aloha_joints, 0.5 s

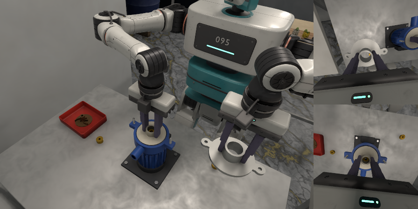R joints 96 22 -88 93 -84 95 -111, 457 -63 192, 0 0 -100, -4 100 0, 36. L joints 111 44 -93 106 -72 97 -115, 425 186 259, 0 0 -100, 5 -100 0, 51. Torso joints 347. Base. Camera 785 188 708, -59 -41 -69, -59 81 2
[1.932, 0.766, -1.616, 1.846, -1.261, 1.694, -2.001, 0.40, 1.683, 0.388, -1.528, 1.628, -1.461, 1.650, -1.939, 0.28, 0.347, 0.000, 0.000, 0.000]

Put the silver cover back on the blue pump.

[1.933, 0.765, -1.615, 1.845, -1.260, 1.696, -2.001, 0.32, 1.674, 0.389, -1.533, 1.631, -1.470, 1.642, -1.938, 0.44, 0.347, 0.000, 0.000, 0.000]
